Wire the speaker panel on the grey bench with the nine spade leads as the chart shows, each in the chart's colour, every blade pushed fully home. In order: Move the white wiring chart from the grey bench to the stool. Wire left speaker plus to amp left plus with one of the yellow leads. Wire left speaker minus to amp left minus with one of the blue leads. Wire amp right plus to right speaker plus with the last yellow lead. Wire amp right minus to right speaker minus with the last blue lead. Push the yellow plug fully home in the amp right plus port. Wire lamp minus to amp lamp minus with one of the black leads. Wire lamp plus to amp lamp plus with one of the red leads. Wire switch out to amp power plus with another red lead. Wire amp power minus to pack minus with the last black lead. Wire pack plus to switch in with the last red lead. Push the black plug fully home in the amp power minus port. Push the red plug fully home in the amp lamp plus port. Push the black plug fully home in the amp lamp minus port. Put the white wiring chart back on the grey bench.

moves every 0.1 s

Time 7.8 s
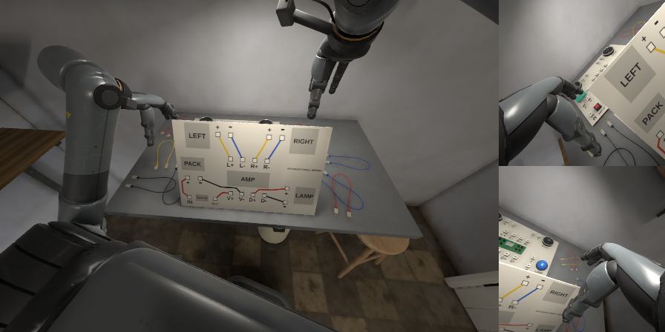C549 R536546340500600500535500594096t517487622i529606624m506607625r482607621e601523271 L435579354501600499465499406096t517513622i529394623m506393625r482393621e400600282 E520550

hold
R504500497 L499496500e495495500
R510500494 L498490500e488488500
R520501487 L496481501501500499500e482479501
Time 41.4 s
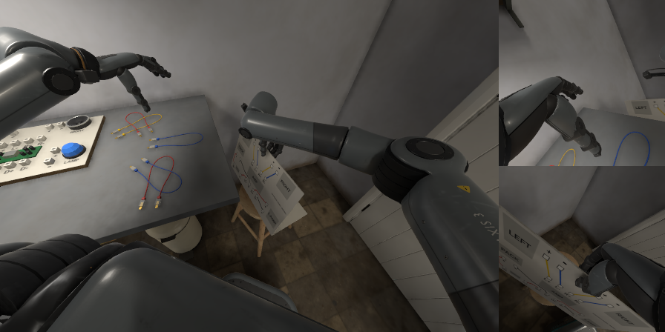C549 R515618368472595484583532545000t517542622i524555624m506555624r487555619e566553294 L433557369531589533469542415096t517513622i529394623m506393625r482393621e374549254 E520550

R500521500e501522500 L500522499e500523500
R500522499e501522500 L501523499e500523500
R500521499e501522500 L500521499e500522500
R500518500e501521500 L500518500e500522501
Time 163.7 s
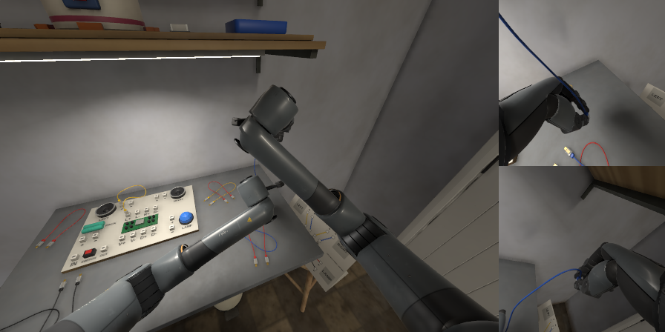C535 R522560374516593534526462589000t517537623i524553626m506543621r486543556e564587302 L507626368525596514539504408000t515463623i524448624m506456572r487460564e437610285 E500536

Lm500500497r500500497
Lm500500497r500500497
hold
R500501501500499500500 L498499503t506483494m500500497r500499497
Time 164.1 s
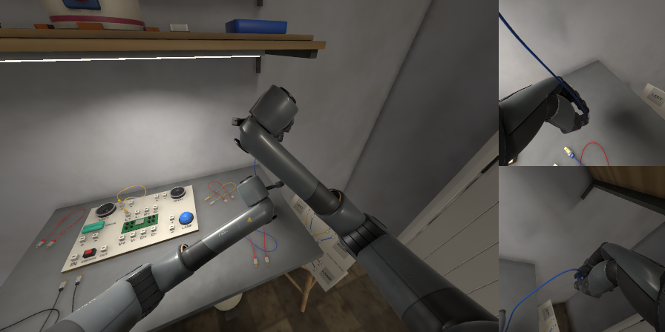C535 R522560374516593534526462589000t517537623i524553626m506543621r486543556e564587302 L507626368525596514539504408000t514463623i524448624m506456569r487459560e437610285 E500536

R501502503502496501500 L494497509499500498500
R503505507504492501500 L488493519498501497500m500500497r500499498
R505510510505488501500 L483489530497502496500e493487513
R506516513506486502500 L478482538496503495500m500499498r500499499
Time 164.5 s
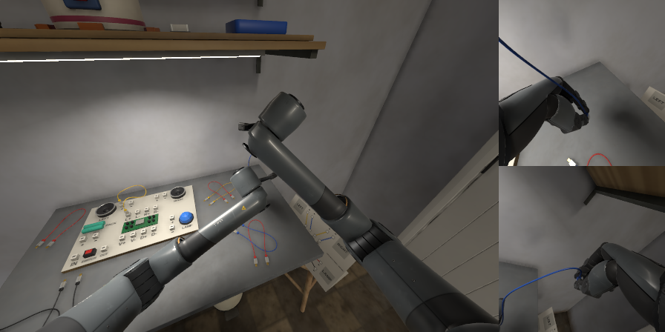C535 R523562376512591539519459589000t517537623i524553626m506543621r486543556e568591299 L504624374528595512538501407000t514463623i524448624m506456565r487458558e436607288 E500536

R507524516507485502500 L476473541496503494500
R506533516506487502500e524522476 L476463541496503493500
R506542515504492501500e520520476 L478455537497503494500
R505545514503495501500 L481453531497502495500
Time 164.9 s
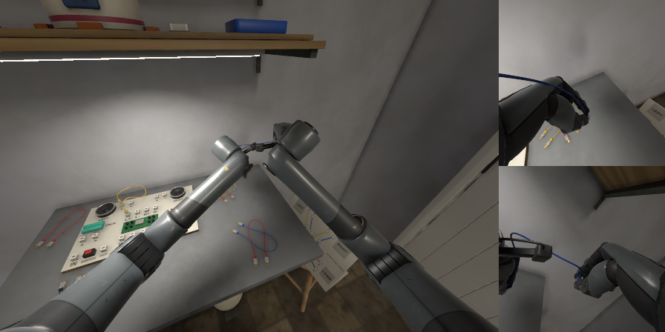C535 R526576384501588548502452588000t517537623i524553626m506543621r486543556e577599290 L493609393537593503532490406000t514463623i524448624m506455564r486458557e435596298 E500536

R504543512 L484457526498501496500t507483494
R503535509501499500500 L487466521499501497500
R502524506501499500500 L491477514499501498500t504483494i499517492
R501514503 L495486508
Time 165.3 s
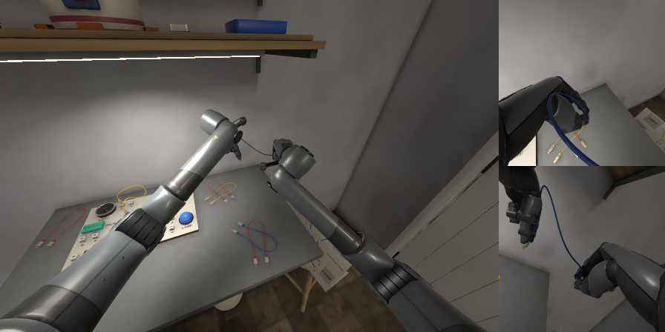C535 R527590388500587550500450587000t517537623i524553626m506543621r486543556e579605283 L488595402542591500530486406000t515463623i524448624m506455564r486458557e437584305 E500536

hold
hold
hold
Rt506525490i498477489
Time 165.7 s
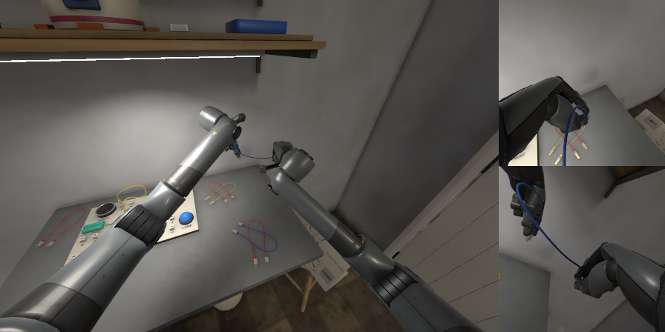C535 R527593388499586550499450586000t517537623i524553626m506543621r486543556e580606283 L488592403542591499530486406000t513463623i524449624m506455564r486458557e437583306 E500536

hold
hold
hold
B502500507
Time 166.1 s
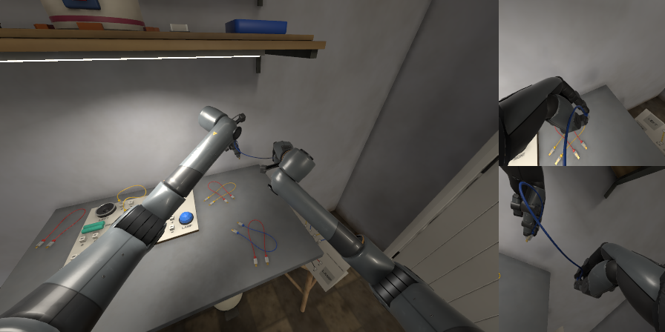C535 R527592388499586550499450586000t517537624i524553626m506542621r486543556e580606283 L488592403542591500530486406000t513463623i524449624m506455564r486458557e437583305 E500536

B506500518
B510500532
R497501502 L497501502 B513501544
B516501555
